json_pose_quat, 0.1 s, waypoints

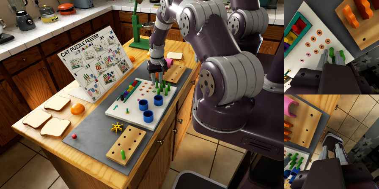R 240 -375 134, -1 0 -100, -78 -63 1, 27. L 405 -166 68, 1 -1 -100, -77 -64 0, 27. Base. Camera 56 564 640, 41 -66 -63, -87 -48 -6
{"right": {"position": [0.240, -0.375, 0.134], "rotation": [0.003, 0.903, -0.429, -0.004], "gripper": 0.027}, "left": {"position": [0.405, -0.166, 0.068], "rotation": [0.001, 0.905, -0.425, 0.004], "gripper": 0.027}, "base": [0.000, 0.000, 0.000]}

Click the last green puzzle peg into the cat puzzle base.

{"right": {"position": [0.240, -0.374, 0.134], "rotation": [0.000, 0.903, -0.429, -0.005]}, "left": {"position": [0.404, -0.166, 0.070], "rotation": [-0.002, 0.908, -0.419, 0.003]}}
